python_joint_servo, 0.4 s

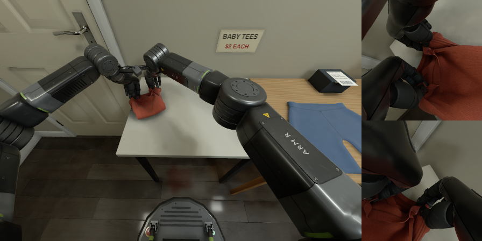R joints 97 -14 -86 35 -108 57 -158, 670 152 819, -3 -2 -100, 86 50 -4, 0, tips 13 54 118, 22 53 125, 4 59 126, -13 50 122, -28 52 109. L joints 87 44 -70 89 67 -79 31, 599 222 824, -20 4 -98, -96 20 21, 0, tips 15 -53 119, 19 -61 126, 4 -55 124, -13 -51 122, -28 -53 109. Torso joints 168. Base. Camera 169 4 1238, 59 1 -81, 1 -100 0
right.servo_j([1.700, -0.237, -1.501, 0.618, -1.891, 0.998, -2.749])
right.gripper.move(0.000)
right.move_thumb(0.013, 0.054, 0.118)
right.move_index(0.022, 0.053, 0.125)
right.move_middle(0.004, 0.059, 0.126)
right.move_ring(-0.013, 0.050, 0.122)
right.move_little(-0.028, 0.052, 0.109)
left.servo_j([1.520, 0.764, -1.214, 1.562, 1.169, -1.383, 0.544])
left.gripper.move(0.000)
left.move_thumb(0.015, -0.053, 0.119)
left.move_index(0.019, -0.061, 0.126)
left.move_middle(0.004, -0.055, 0.124)
left.move_ring(-0.013, -0.051, 0.122)
left.move_little(-0.028, -0.053, 0.109)
torso.move(0.168)
base.move(0.000, 0.000, 0.000)

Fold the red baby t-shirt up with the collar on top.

right.servo_j([1.701, -0.247, -1.506, 0.602, -1.901, 0.987, -2.734])
right.gripper.move(0.011)
right.move_thumb(0.015, 0.032, 0.125)
right.move_index(0.021, 0.060, 0.125)
right.move_middle(0.004, 0.061, 0.125)
right.move_ring(-0.013, 0.059, 0.122)
right.move_little(-0.028, 0.061, 0.109)
left.move_thumb(0.020, -0.075, 0.104)
left.move_index(0.020, -0.035, 0.115)
left.move_middle(0.005, -0.046, 0.120)
